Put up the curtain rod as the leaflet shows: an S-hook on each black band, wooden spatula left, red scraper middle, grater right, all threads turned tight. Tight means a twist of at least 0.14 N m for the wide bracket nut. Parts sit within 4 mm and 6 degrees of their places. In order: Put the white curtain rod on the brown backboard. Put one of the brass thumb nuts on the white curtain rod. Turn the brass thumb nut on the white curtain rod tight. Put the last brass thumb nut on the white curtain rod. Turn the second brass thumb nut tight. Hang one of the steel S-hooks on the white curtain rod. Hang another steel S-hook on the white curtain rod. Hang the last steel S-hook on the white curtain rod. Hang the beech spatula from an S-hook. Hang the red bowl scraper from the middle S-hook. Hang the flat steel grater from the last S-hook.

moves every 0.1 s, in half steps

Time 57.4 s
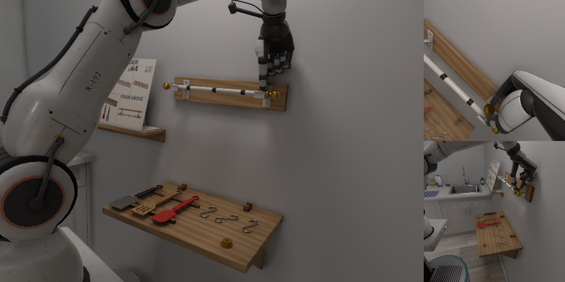C512 R544498479500600500534500594016t520538677i523588679m509563599r486558589l469558580e467466377

Rt487503500i512498500
Rt484508500i515493500
Rt488509499i511491499
Rt497510499i503491498
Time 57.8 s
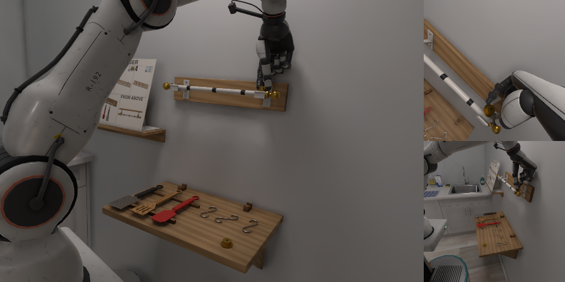C512 R544498479500600500534500594004t503546677i540580678m509563599r486558589l469558580e467466377

Rt507512499i496488497
Rt512515498i492485496
Rt513509500i493489497
R499500497t513509499
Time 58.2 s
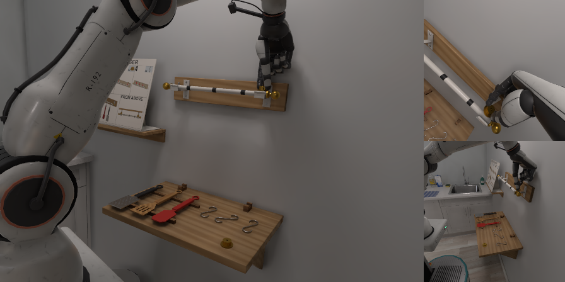C512 R543498479500600500534500594000t506549677i536577679m509563599r486558589l469558580e467466377

Rt514509498i494489495
Rt514510498i494489495
Rt515511497i494489495
Rt514513496i494488494
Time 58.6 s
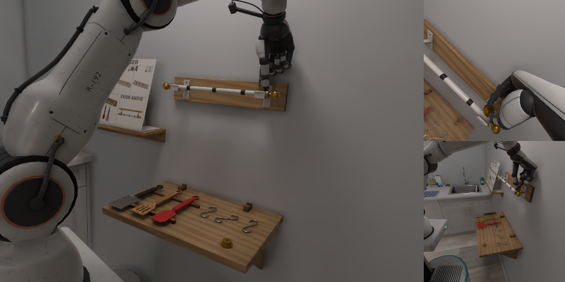C512 R544498479500600500534500594006t513545678i531581679m509563599r486558589l469558580e467466377

Rt513514495i494487494
Rt511515495i495486494
Rt510516495i498485495
Rt502499500i497502500
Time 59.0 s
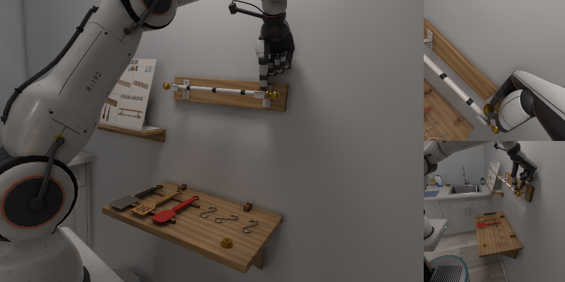C512 R544498479500600500534500594009t521543677i523583678m509563599r486558589l469558580e467466377

Rt501496500i499505500
Rt500495500i500506500
Rt496497500i504504500
Rt489501500i510500501
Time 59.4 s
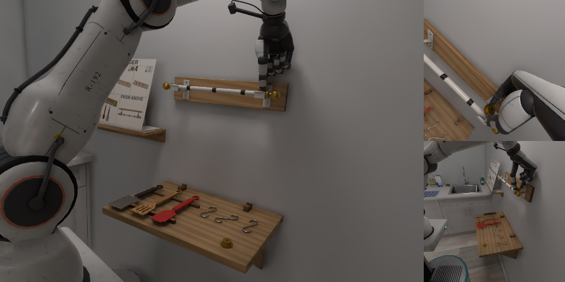C512 R543498479500600500534500594016t518538677i525588678m509563599r486558589l469558580e467466377

Rt484506500i514494500
Rt486509500i514491500
Rt494509499i507491499
Rt504511499i498489498
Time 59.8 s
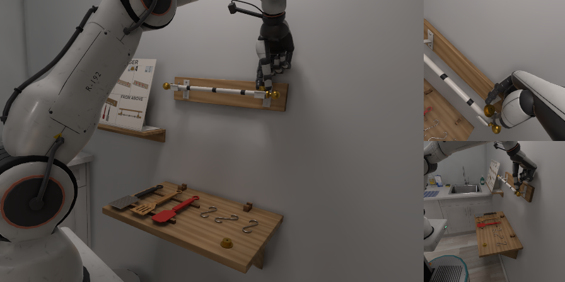C512 R543498479500600499534500594003t503547677i540578678m509563599r486558589l469558580e467466377

Rt510515498i492486496
Rt511514498i492486495
Rt513508499i495490496
Ri495491496
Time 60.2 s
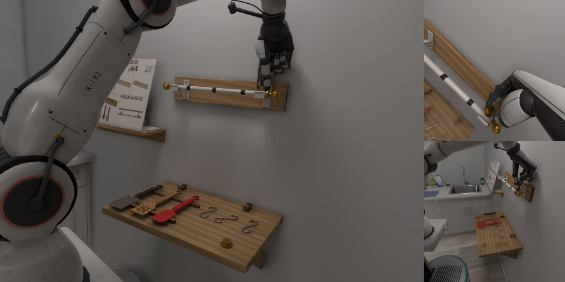C512 R543498479500600500534500594000t507549677i536576678m509563599r486558589l469558580e467466377

Rt514509498i494491495
Rt514510497i493490495
Rt514511497i493489495
Rt515513496i494488495
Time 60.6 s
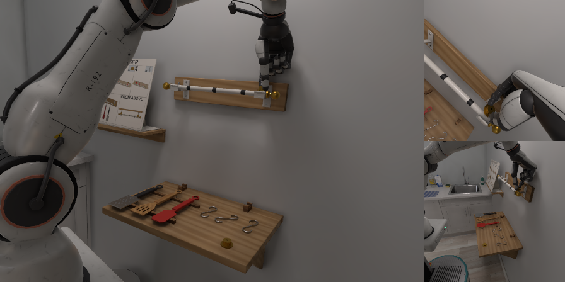C512 R543498479500600500534500594006t512544677i529581679m509563599r486558589l469558580e467466377

Rt514515496i495487495
Rt513516495i497486495
hold
Rt503498500i499503500
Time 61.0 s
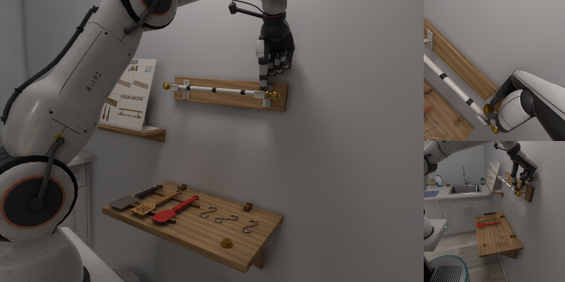C512 R544498479500600500534500594010t521542677i523583679m509563599r486558589l469558580e467466377

Rt501496500i500506500
Rt498496500i501505500
Rt492499500i507502500
Rt486504500i513497500
